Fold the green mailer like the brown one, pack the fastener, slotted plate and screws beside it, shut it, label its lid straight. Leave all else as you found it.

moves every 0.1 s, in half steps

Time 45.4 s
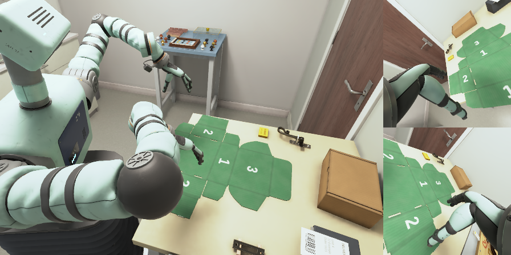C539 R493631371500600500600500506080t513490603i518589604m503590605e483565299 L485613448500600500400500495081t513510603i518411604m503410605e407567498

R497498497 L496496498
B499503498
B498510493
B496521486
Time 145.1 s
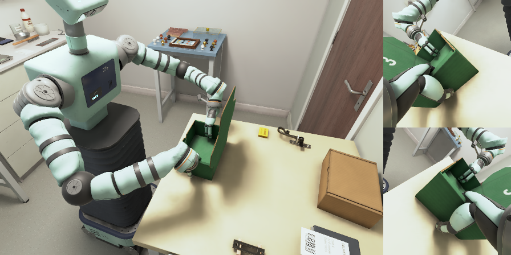C539 R501666388507600499540499592028t513518604i518556604m504561605e423630343 L520663439507600497526501597005t511466602i518450604m504448604e489628524

R502492499i500495500 L503490500t500499500i500500501m500501500
R500456497500500500500i500497500 L503454497500500500500t500501500i500499500m500499500
R497414497i499504501 L500412494t500501500i500499500m500498500
R492396496i499508501 L494398490500498500500t500502499i500498499
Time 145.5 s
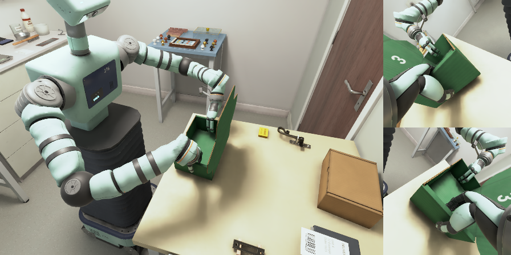C539 R502654387507600499540498592027t513518604i518554605m504561605e424625341 L521651438507600498526500597009t511468603i518448605m504446604e492622524

R489398491500500500500 L486410480500492500500t500502500i500497500m500497500
R489422465510504499500i500505500 L474444459500480503500t501513501i500490500m500491500
R490450438523508499500 L464476439501470507500t502520502i500485501m500485501
R488472418531510497500 L459492427501466507500t502523501i500482500m500482501
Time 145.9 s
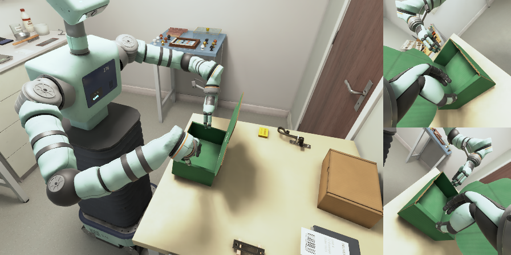C539 R499639378508599510543488589030t513518604i518560605m504561605e421617335 L515641428504600499509500600036t512483604i518436605m504434605e496615520

R489484410533510496500 L457496424500466506500t501521500i500482500m500481500
R503492414533510496500 L458506431500466506500t500519500i500482500m500481500e504508446
R522500424531512497500 L464522444500470506500t500517499i500484499m500485500e498518452
R541508434530512498500 L477554467500484503500e488538471
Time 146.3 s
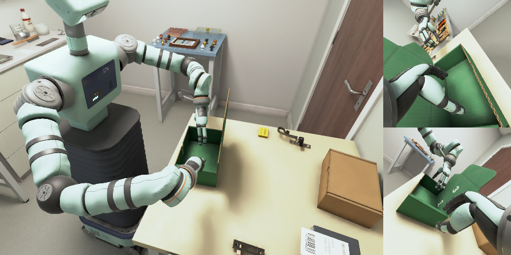C539 R501638362512594531549467581030t513518604i518561605m504561605e416619333 L507644415500600501487500599078t512505604i518416605m504414605e497616509

R551510446529510497500 L491582489i499495499
R552512475523508496500 L497586503
R544508499519508497500 L500572506
R525502508 L498550504
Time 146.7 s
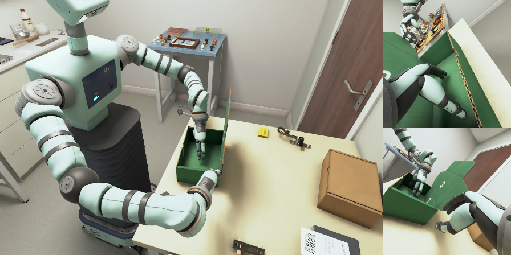C539 R512640355516586548553451569030t513518604i518561605m504561605e426619340 L507661413500600500485499599081t512510603i518411604m504410605e493626508

R508500506502502499500 L497534503
L496526501
R497498503 L498520501500498500500
L500518503
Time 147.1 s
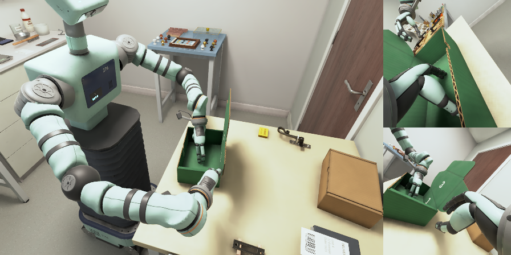C539 R513640356517586549553450569030t513518604i518561605m504561605e427619341 L506666413501600499485501599081t512510603i517411604m503410604e491629508

hold
Lt501501500
Lm500501502
hold
hold
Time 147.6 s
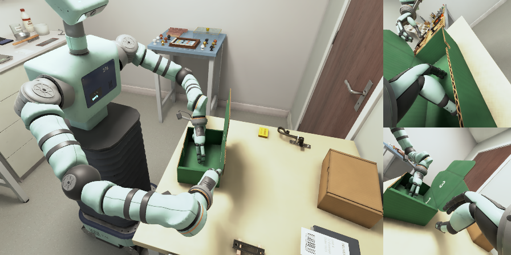C539 R513640356517586548553450569030t513518604i518561605m504561605e428619341 L506666413501600498484502599081t513511603i517411604m504410604e491630509

R524498498500490500500 L500516503
R538498499500484500500 Lt501500500
R525496505498488501500 Lm500500502
R507496505498496501500
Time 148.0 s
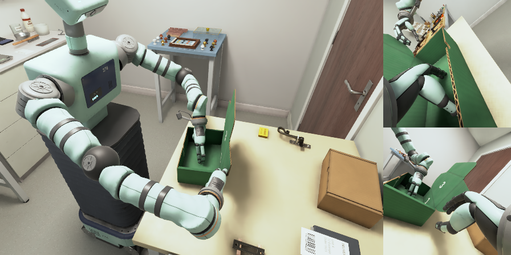C539 R518640356514585550548450572030t513518604i518561605m504560605e441609350 L506666413501600497485503599081t513511603i517411604m504410604e491630509

hold
Lm499501502
Lt501500500
hold
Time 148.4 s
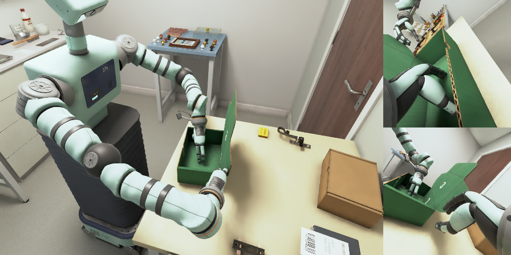C539 R518640356513586550548451573030t513518604i518561605m504560605e441609350 L506666413501600497485503599081t513511603i517411604m503410605e491630509

R494500500 L500516503507502502500
R482498497500498500500e475534482 L500516506507504502500m499501502
R472498495500500500500e462546474 L498516513507506502500
R469498492500504500500m499500500 L497516518507508502500
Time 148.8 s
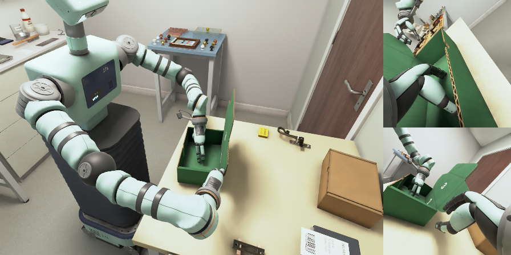C539 R515640355513586549547451573030t513518604i518561605m504561605e436615346 L506666414501600497487503599081t514509604i517411604m502408605e491630510

R469498495500506500500 L495516525505512503500
R472498500500508500500 L495516531505514503500m502506502
R477496507500508500500 L494516534504514502500t499502499m503509503
R483498511501508502500m501500500 L496514535504516502500m503512503
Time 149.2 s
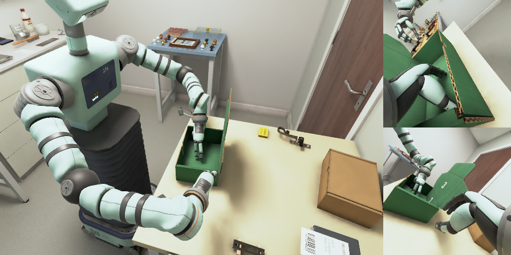C539 R509640354516586548552451570030t513518604i518561605m503561605e425623340 L505666418500600498496502600081t514510603i517411604m501403604e491629514

R492498509503506500500 L496514532504516502500m503514503
R498498507502504499500 L495514528503512500500t498501499m503515503
R507498505 L498514523504508502500t498500499m504516503
R514500501500498500500 L499514514504506502500m503516502
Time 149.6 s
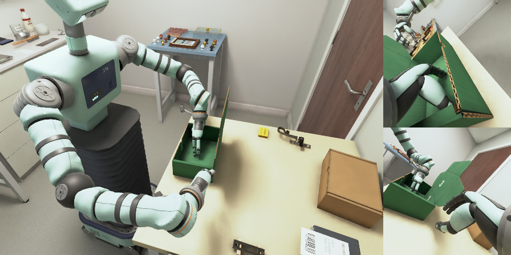C539 R508640355518586548554450568030t513518604i518561605m504561605e423625340 L504666423500600498505502600081t513510603i517411604m503405604e491629517

R513502500 Lt499498500m503517502
R506500500498498501500 Lt499496501m502516502
R501498502 Lt499495502m502515503
Lt498494502
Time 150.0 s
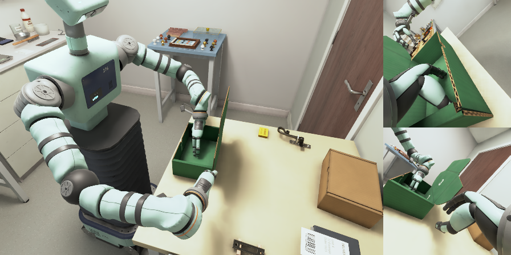C539 R510641355517586549553451569030t513518604i518561605m504561605e426623341 L504666423500600498506502600081t514510602i517411604m504410604e491629518

Lt498493502m501513503
Lt498495500
Lt498496500m501509502
Lt498498500
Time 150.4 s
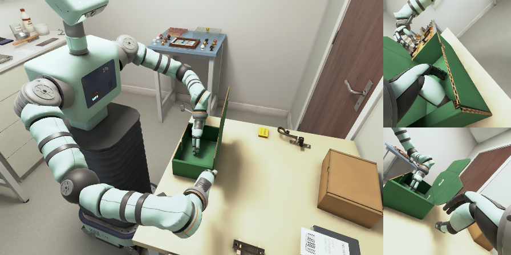C539 R510641355517586548553451569030t513518604i518561605m504561605e426623341 L504666423500600497506503600081t513507603i517411604m505416605e490629518

Lm500505502
L500518506m500504502
Lt499498500m500502502
Lm500501502
Lm500500502
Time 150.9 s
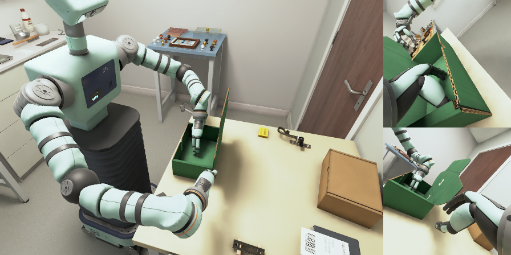C539 R510641355517586548553451569030t513518604i518561605m504561605e426623341 L504666423500600497506503600081t513507603i517411604m504416605e490629518

Lm500499502
Lm499498502
Lm499498502
Lm499497501
Lm499496501
Lt500499500m499495501
Lm499494501
Lm499493501
Lm499492500
Lt501500500m499491500
Lt501500500m499490500
Lm499489500
Lm498489499
Lm498488499
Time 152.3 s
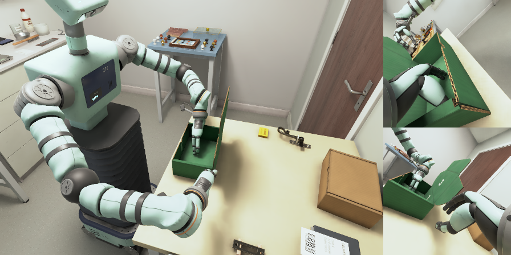C539 R510640355517586548553451569030t513518604i518561605m504561605e426623341 L504666424500600497506503600081t513505603i517411604m504412606e490629518

Lm498489498
Lt501500500m499493499
hold
Lm500500501
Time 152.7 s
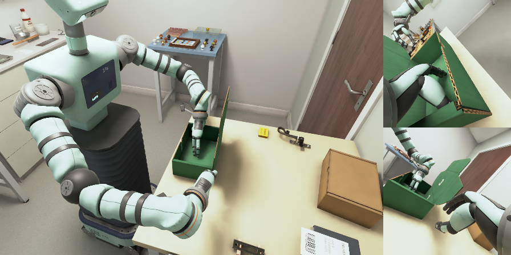C539 R510641355517586548553451569030t513518604i518561605m504561605e426623341 L504666423500600500506500600081t513506603i517411604m502402604e491628517

Lm500503501
Lm501505501
Lt502499500m501506501
Lm501508502
Lm501509502
Lm501511502
Li501500500m501512503
Lt501498501m501513503
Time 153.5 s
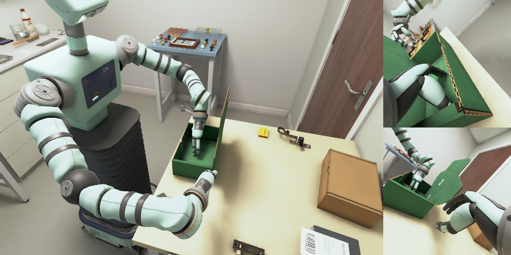C539 R510641355517586548553451569030t513518604i518561605m504561605e426623341 L504666423500600499506501600081t513507603i518411604m503404604e491628517

Lm501514503
Lm501514503
Lm502514503
Lm502514503
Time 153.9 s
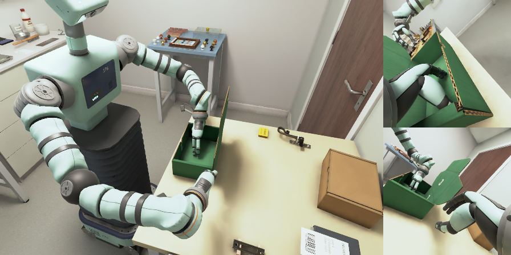C539 R510641355517586548553451569030t513518604i518561605m504561605e426623341 L504666423500600499506501600081t513507603i518411604m503408604e491628517

Li499500500
Lm501512502
hold
Lm501509502
hold
Lm501508502
Lm501507503
hold
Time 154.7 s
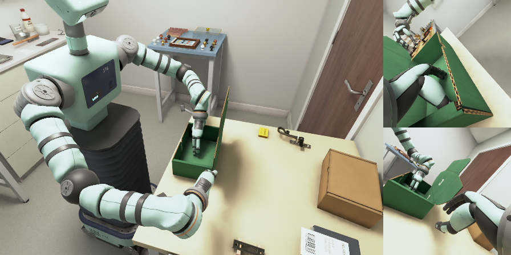C539 R510641355517586548553451569030t513518604i518561605m504561605e426623341 L504666423500600498506502600081t514507603i517411604m504413605e491629518

Lm501506503
hold
hold
Lm501505502
R506498500500498500500
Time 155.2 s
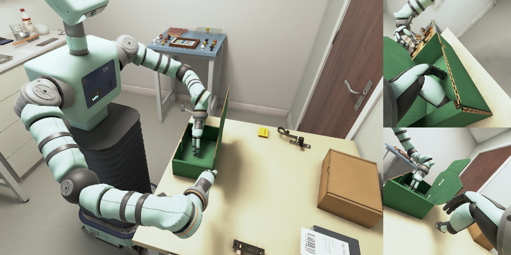C539 R510641355517586548553451569030t513518604i518561605m504561605e426623341 L504666423500600497506503600081t514507603i517411604m504412606e490629518

R514498498500494500500
R523498496500490500500 Lt500499500m500504502
R529498497500488500500
R527496501500488500500 Lm500503501
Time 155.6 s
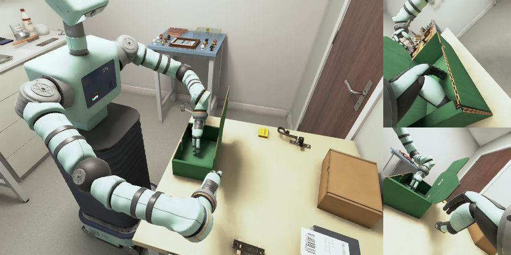C539 R515641354513586550548450572030t513518604i518561605m504561605e436615346 L504666423500600497506503600081t513507603i517411604m504412606e490629518

R520494517500492500500
R514496538 Lm500502501
R508498543
R500498540
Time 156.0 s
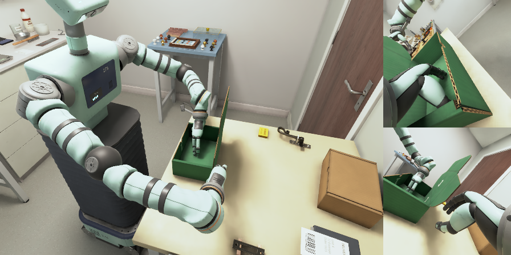C539 R518640360512586550545450574030t513518604i518561605m504561605e440613350 L504666423500600498506502600081t513506603i517411604m503412605e491629518

R489498527499500498500 Lm500502502
R477498517499502498500
R468500511499504496500 Lm501501502
R459500514498506494500
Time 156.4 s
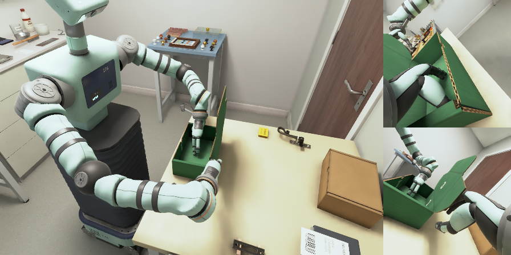C539 R514640365514586549546451574030t513518604i518561605m504561605e431623345 L504666423500600498506502600081t513506603i517411604m503412605e491629518

R459498519496506493500
R461498528497506490500 Lm500500501
R468498540497506490500
R478496548494506490500i501500500
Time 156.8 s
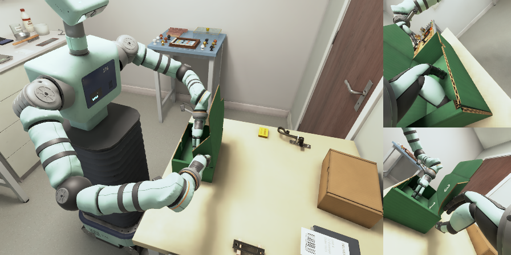C539 R506640370522587544547450573029t513518604i517559605m504561605e418632341 L504666423500600497506502600081t513506603i517411604m504412605e491629518

R493498553494508490500 Lm499499501
R507498557495512491500i502502501
R518498553495514491500
R525500545494512490500i500501500 Lm500498501
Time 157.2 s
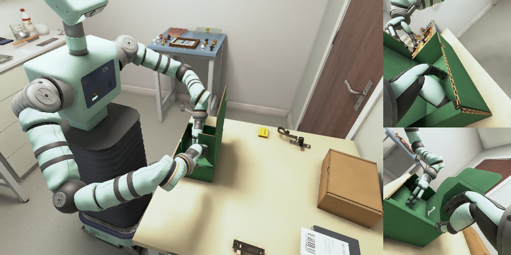C539 R506640380531587539549450572028t513518604i518560606m503557605e415637343 L504666423500600498506502600081t513506603i517411604m503412605e490629518

R528500534494512492500m500504501
R530500527495512494500m500505501
R528500518495510494500 Lt501499500m500498501
R525500511495508494500m500505501
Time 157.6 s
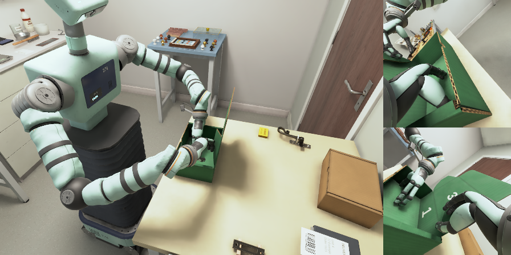C539 R513640386540586531553450569029t513518604i518561605m504560605e418639347 L504666423500600498506502600081t513506603i517411604m504411605e491629518

R516498507m499504501 Lm500497501
R511498504499502498500
Lm499497501
hold
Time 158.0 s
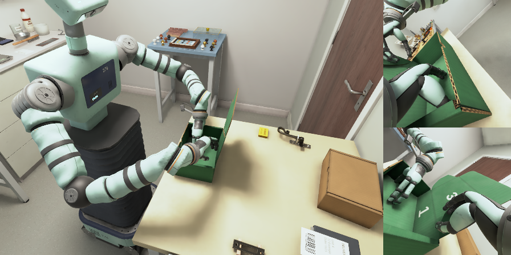C539 R515640387543586529553450569030t513518604i518561605m503561605e419640348 L504666424500600498506502600081t513506603i517411604m504411605e491629518

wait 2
Lm499496500
Lt502500500
R488500495503496503500
R470500489505490506500
R459498477508486509500m500501500
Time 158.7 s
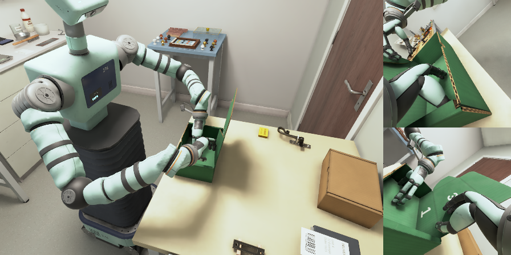C539 R512640386540586532552450569031t513518604i518561605m503563606e417639346 L504666424500600498506502600081t513506603i517411604m504411605e491628518

R456498467508482512500 Lm499496500
R458498457508482512500m500499499
R462498449508484512500 Lm499495500
R474498459505488509500m500498500
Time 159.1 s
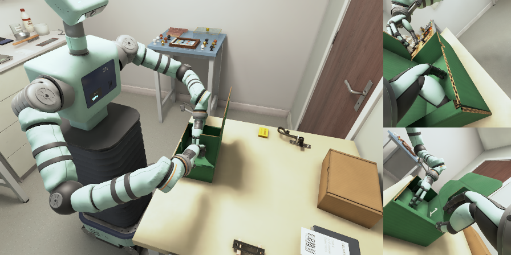C539 R502640378529587541547450573031t513518604i518561605m503562605e413636341 L504666424500600498506502600081t513506603i517411604m504411605e491628518

R490498482
hold
R501498502500500500500
hold
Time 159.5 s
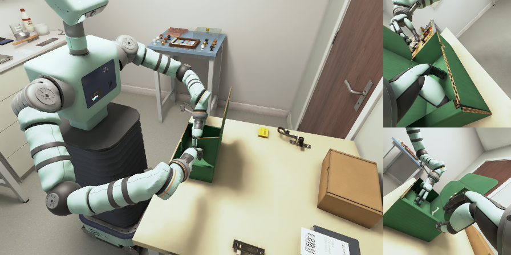C539 R501640375526587542546450573030t513518604i518561605m503561605e412635340 L504666424500600498506502600081t513506603i517411604m504411605e491628518

R500500500 Lt502500500
Lm499494500
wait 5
Lm499494501
hold
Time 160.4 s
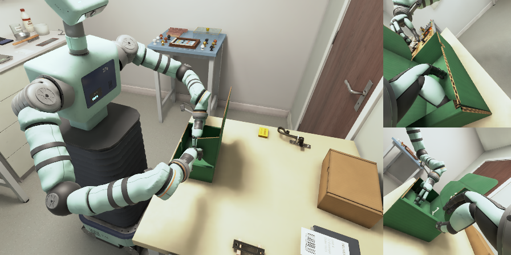C539 R501640375526587542546450573030t513518604i518561605m503561605e412635340 L504666424500600498506502600081t513506603i517411604m504411605e491628518

hold
Lt503500500m499493500
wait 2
Lm499493499
hold
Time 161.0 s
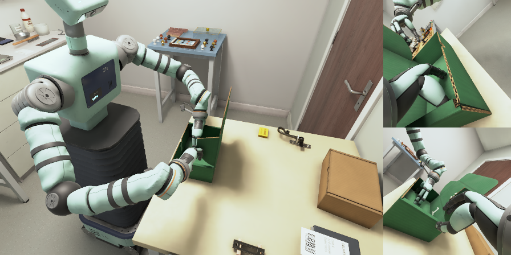C539 R501640375526587542546450573030t513518604i518561605m503561605e412635340 L504666424500600498506502600081t513505603i517411604m503409606e491629518

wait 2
Lm499498500
Lm499500500
Lm499502501
Rt500499500i500501500m500501500 Lt501497502i500501500m500504501
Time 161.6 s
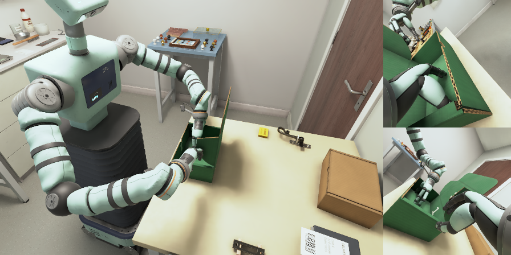C539 R501640375526587542546450573030t513518604i518561605m503561605e412635340 L504666423500600499506501600081t514506603i517411604m503405604e491628517

R473496512t500493500i500507500m500507500 L500498500t500487502i500506501m500512501
R438490529t500487500i500512500m500512500 L501472492t499483501i500512501m500517501
R442490543494504505500t500483500i500516500m500516500 L500446487497500500500t499487500i500514501
R471490556485508513500t500482500i500517500m500518500 L496434485t499491499i500512500m500512500
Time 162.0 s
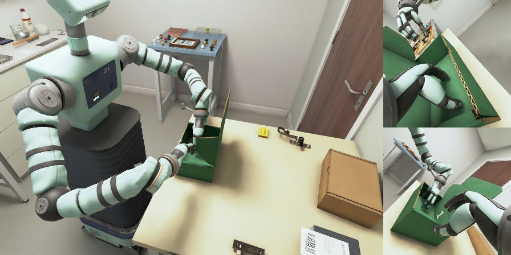C539 R493639380526588540548452573053t513507605i518572606m503572606e404637337 L505661421500600499506501600058t513492605i517422605m503420605e493625516

R500494565480510517500t500483499i500514500m500518500 L496424483t500491500i500511500m500512500
R521498568477512519500i500509499 L499410480t500495500i500511500m500512500
R531498571477512519500i500506499 L507416502494500502500t500497500i500510500m500512500
R531498571477512519500e579464525 L519434539487500503500t500498500i500505500m500505500
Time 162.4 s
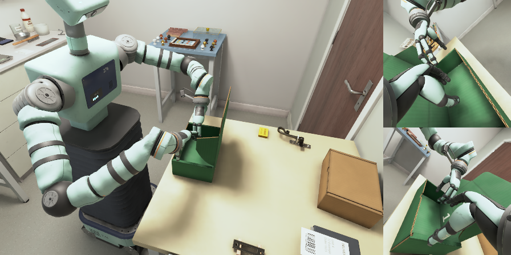C539 R496639394516596523560473575080t513490604i518588605m503589606e415629337 L505643419500600497506503600038t513485604i517436606m503434605e497615514

R528498570476514518500e581464534 L528458573482498507500t500497500i500503500m500505500
R528500570476514518500t500499500e580460539 L532478594481498508500t500499500i500502500m500501500
R526516562480512517500e567472543 L533490601480498507500t501485497i500512498m501506499
R520536549485508513500e550494544 L536494601480498507500t500499500i500501500m500502500
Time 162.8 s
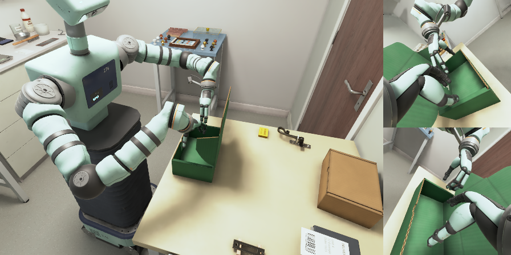C539 R502641408503600505570495572080t513489603i518588605m503590606e431621345 L512637437495598483504517598028t513481604i517442605m503439605e492616532

R512560529490504506500e521522534 L537494597480500507500m500501500
R503578510496502501500e494544524 L542494590480500507500
R497578500 L559500570479498510500
R496570498 L580508542479498510500t500501500
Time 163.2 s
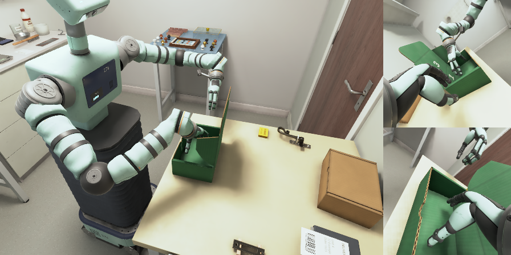C539 R503657412500600500571500570080t513489603i518588605m503590606e432629351 L523636456490594467502534594029t513482604i517440605m503440605e484620545

R497554497 L588514517480498507500
R497536497 L588514502481498506500
R497526497 L571512487485498504500
R497522500 L546508471490498503500
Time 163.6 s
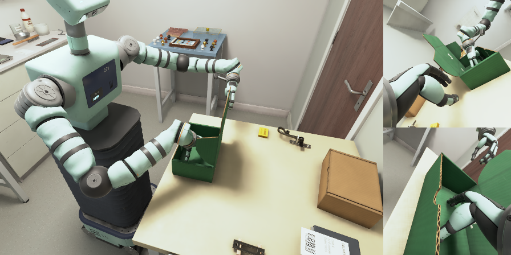C539 R504666412500600500571500570080t513489603i518588605m504590605e429633352 L541639457485587453499547588030t513482604i517440605m503440605e488623535

R494522500 L524504472494500502500
L508502485
Rm501499501
Rm502498501
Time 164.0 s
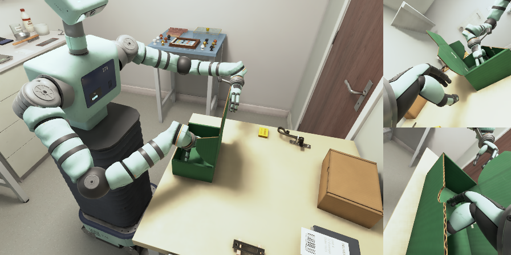C539 R503666412502600501571497570080t512489603i518588605m502591604e428635352 L544640454484586451498550587030t513482604i517440605m503440605e490623529

hold
Rm502499502 L496498480
L488496455
Rt501502501i500502499m502498503 L483496452
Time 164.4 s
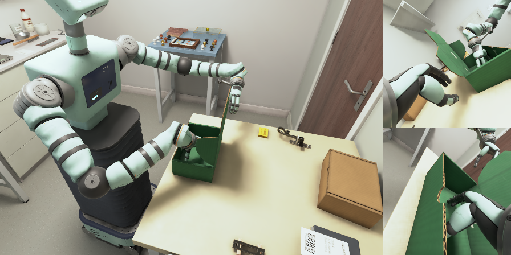C539 R503666412502600501571497570080t512488603i518588605m503590604e428635352 L543640449484586451499549587030t513482604i517440605m503440605e490624527

L482498463
Ri499503499m502498503 L478498480499498498500
Ri500503499 L472498498500498497500
Ri500502499 L465496508500496494500
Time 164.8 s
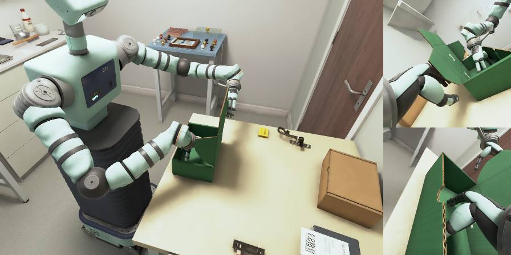C539 R503666412503600502571497570080t513489603i518589604m503590605e428635352 L538640444486586451498549587030t513482604i517440605m503440605e489626528

L461498509499494493500
Rm502497502 L457498505498494491500i501499500
L453496498499494490500
L453496485499494490500
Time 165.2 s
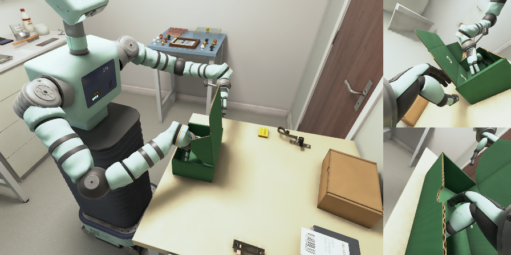C539 R503666412503600502571497570080t513489603i518589604m504590605e428635352 L530640445494587450497550587030t513482604i517440605m503440605e484629537

R497518500 L457496471499492490500
Rt500502501 L467498457501490489500
L477498448501490489500i501497500
L489498447501488489500
